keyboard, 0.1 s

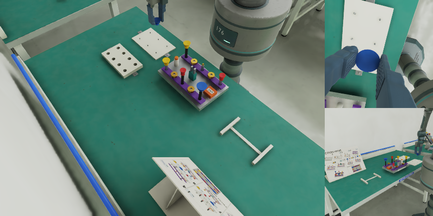R -35 701 978, -2 100 0, 82 1 57, 38. Base. Camera 1652, -3 84 54, 100 3 0

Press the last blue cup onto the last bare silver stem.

> d14 r7 s18 e3 x38
